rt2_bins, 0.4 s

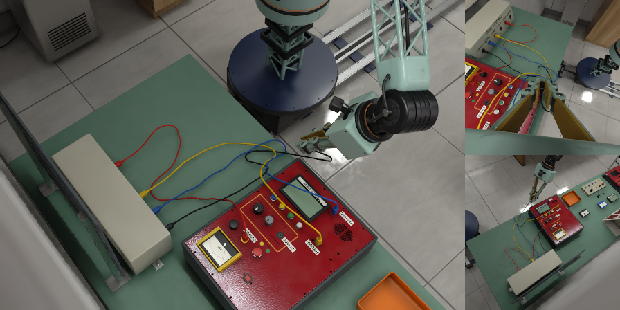R 594 653 222, 14 -51 -85, -97 -25 -1, 12. Base. Camera 1180 1069 1356, -32 -39 -87, -78 63 1

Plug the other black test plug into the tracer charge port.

0 151 137 142 175 139 63 255 128 128 128
